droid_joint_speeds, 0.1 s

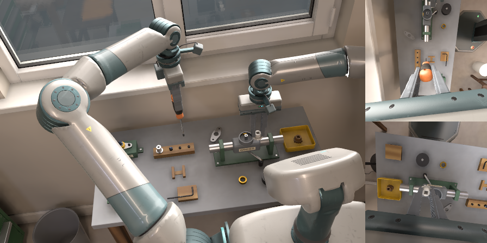R joints 106 19 -102 102 -76 80 -99, 560 -22 160, -1 0 -100, 2 100 0, 20. L joints 138 35 -126 97 127 -83 147, 584 235 333, 0 0 -100, -99 -17 0, 31. Torso joints 624. Base. Camera -235 191 1151, 67 3 -74, -8 -99 -11

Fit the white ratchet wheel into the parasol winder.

[-0.06, -0.18, 0.02, -0.27, -0.01, 0.03, -0.08, 1.00, 0.00, 0.00, 0.00, 0.01, 0.00, 0.00, 0.01, 0.83, 0.000, 0.000, 0.000, 0.00]
